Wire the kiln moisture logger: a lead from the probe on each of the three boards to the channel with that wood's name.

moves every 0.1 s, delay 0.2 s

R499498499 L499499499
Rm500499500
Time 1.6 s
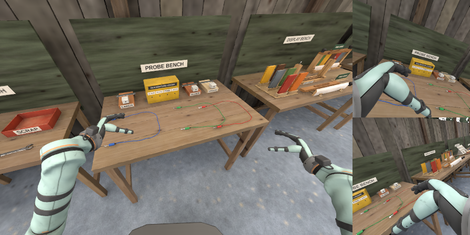C543 R598601327434540564565489575081t513490603i518589604m503590605e599617216 L453584334574543551555504417081t513510603i518411604m503411605e409622248

Ri498500500m500484499 L500498499
Ri496500500m500463488 L500498499
Ri496500500m501452468
Ri497500500m502462462
Rm502482471
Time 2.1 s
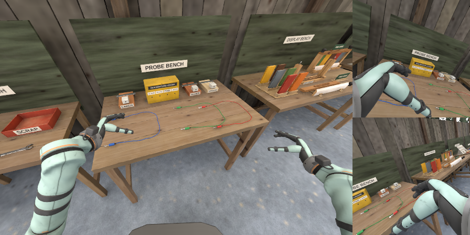C543 R597601327434540564565489575074t513490603i515589604m503564600e599617216 L453584334574543551555504417081t513510603i518411604m503411605e409622248

hold
Rm500498494
Rm500500496
Rt500506501i499495501m500500497 L492499498499498501500
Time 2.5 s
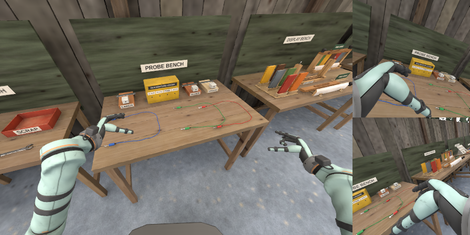C543 R597601327434540564565489575061t513490603i513589604m505537566e599617216 L453584334574543551555504417081t513510603i518411604m503411605e409622248

Rt500509500i499490498 L481500497497495502500
Rt500511495i500488494 L470502496494492504500
Rt500513489i500487488 L461503495493489506500
Rt500512487i500489488 L456503494492487506500
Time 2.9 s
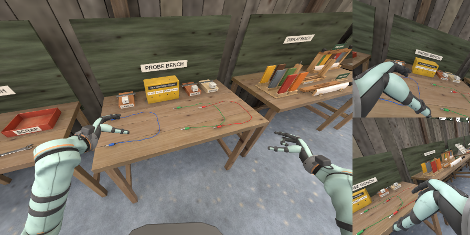C543 R597601327434540564565489575053t513494604i513584605m505537563e599617216 L449584334572545553558503419081t513510603i518411604m503411605e408621247

Rt500511490i500490492 L454503493491487506500
Rt500504499i501497500m500500499 L454503494491487507500
Rt501514497i502487495m500500498 L453503494491486508500
Rt500502499i500498500m499500500 L453503494491486508500
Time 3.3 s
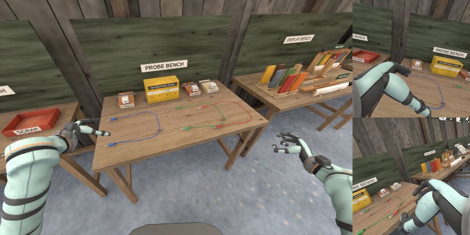C543 R598601327434540564565489575028t513511592i513567592m505537563e599617216 L427587331555560558573499432081t513510603i518411604m503411605e400617245

Rt500504498i501492497m500499500 L453504494491486507500
Rt500498499i499504501m500500501 L454504495491487507500
L456503495491487507500
L462503495493488506500
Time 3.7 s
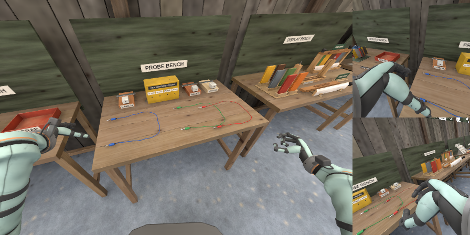C543 R598601327434540564565489575020t513516591i514560591m505536562e599617216 L406589329536572559586499448081t513510603i518411604m503411605e392612243

L469502496494490505500
L479501498496494504500
L492499499
hold
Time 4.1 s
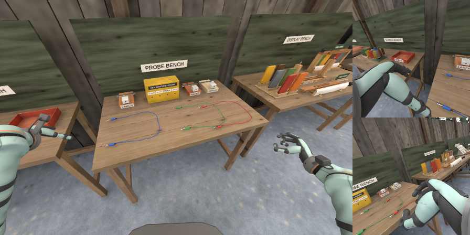C543 R598601327434540564565489575022t514515590i513563591m505537562e599617216 L390591327521581555593502462081t513510603i518411604m503411605e387608242

R501499499
hold
L500499499
hold
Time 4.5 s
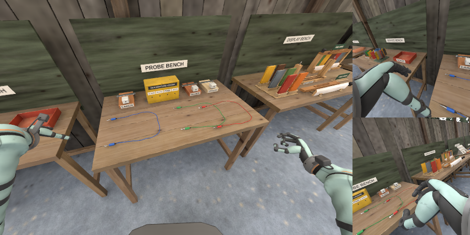C543 R598601327434540564565489575022t514515590i513563591m505537562e599617216 L389591327519581555593503463081t513510603i518411604m503411605e387608242

hold
R500497499
hold
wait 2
B500499501
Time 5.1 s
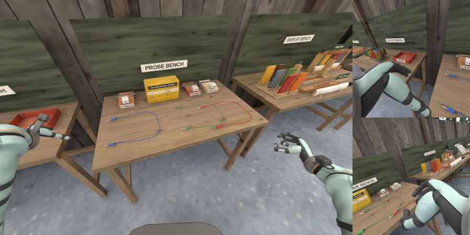C543 R598601327434540564565489575022t514515590i513563591m505537562e599617216 L389591327519581555593503463081t513510603i518411604m503411605e387608242

B500495503
B499490507
B499484510
B499479513
B499474517
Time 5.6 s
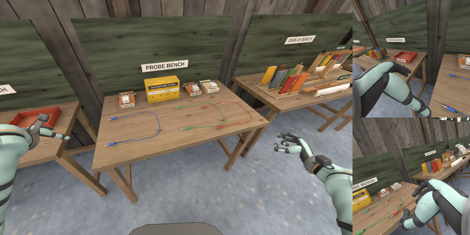C543 R598600327434540564565489575022t514515590i513563591m505537562e601617216 L389592327520581555593502463081t513510603i518411604m503411605e389608241

B499470520
B499465523
B499461525
B499456528
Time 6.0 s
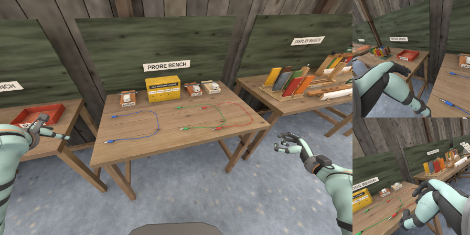C543 R598601327434540564565489575022t514515590i513563591m505537562e600617216 L389591327519581555593503463081t513510603i518411604m503411605e387608242

B499452531
B499449534
B499445536
B498442538
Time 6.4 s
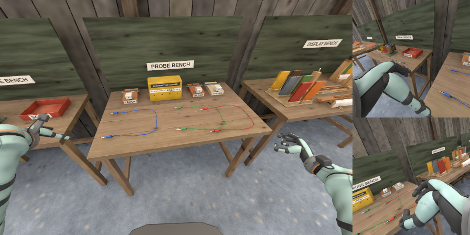C543 R598600327434540564565489575022t514515590i513563591m505537562e603617217 L389592327520581555593503463081t513510603i518411604m503411605e390608241

L501498500 B498439540
R501499499 B499436542
B499433543
B499432544
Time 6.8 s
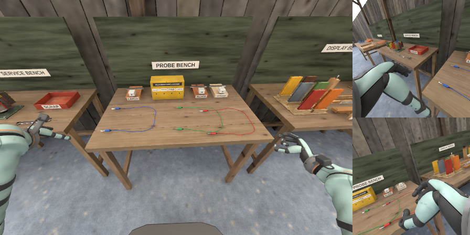C542 R598601327434540564565489575022t514515590i513563591m505537562e600617216 L389591327520581555593503463081t513510603i518411604m503411605e387608242

B499430546
B499429547
B499428548
B500427547
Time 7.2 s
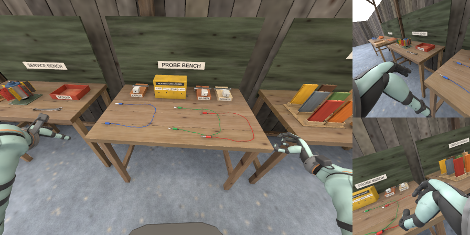C542 R598601327434540564565489575022t514515590i513563591m505537562e599617216 L389591327519581555593503463081t513510603i518411604m503411605e387608242

B500427547
B499427548
B499428548
B499428547
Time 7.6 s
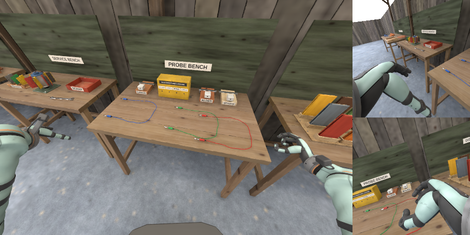C542 R598601327434540564565489575022t514515590i513563591m505537562e599617216 L389591328519581555593503463081t513510603i518411604m503411605e387608243

B499429546
B499431545
B499433543
B499435542
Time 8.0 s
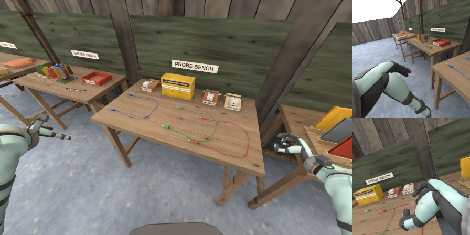C542 R598601327434540564565489575022t514515590i513563591m505537562e599617216 L389591327519581555593503463081t513510603i518411604m503411605e387608242

B499438541
B499441539
B499444537
B499447534
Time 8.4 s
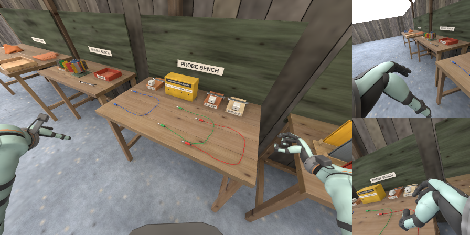C542 R597601327434540564565489575022t514515590i513563591m505537562e599617216 L389591327519581555593503463081t513510603i518411604m503411605e386608242

B499451532
B499455530
B499459527
B498464523
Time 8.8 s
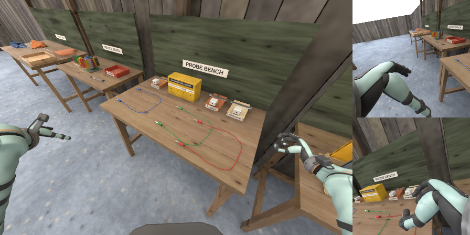C542 R597601327434540564565489575022t514515590i513563591m505537562e599617216 L389591327519581555593503463081t513510603i518411604m503411605e386608242

B498469520
B499473518
B500477515
B499483511
